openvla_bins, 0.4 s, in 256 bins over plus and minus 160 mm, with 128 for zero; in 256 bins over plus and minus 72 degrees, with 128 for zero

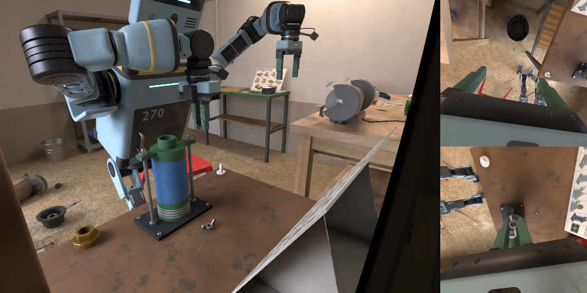R -52 -60 696, 4 94 34, 79 18 -59, 19. L 257 -272 942, 2 94 34, -68 27 -68, 110. Base. Camera 422, -2 -94 -34

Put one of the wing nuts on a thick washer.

103 117 107 128 120 125 20 128 128 128 128 128 128 255 128 128 128
